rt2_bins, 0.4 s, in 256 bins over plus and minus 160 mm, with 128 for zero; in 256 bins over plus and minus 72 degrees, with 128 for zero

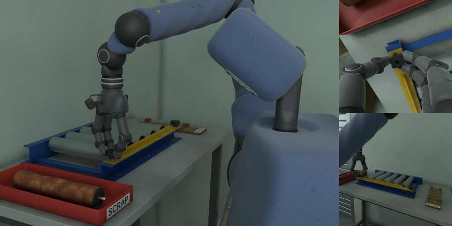R 482 -301 88, -1 0 -100, 83 -56 0, 23, tips 0 -23 175, 15 23 177, -15 22 177. Base. Camera 118 647 416, 20 -96 -21, -98 -22 3

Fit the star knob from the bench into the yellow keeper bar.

0 128 128 124 128 128 111 242 128 128 128 128 128 128 128 128 128 128 128 128
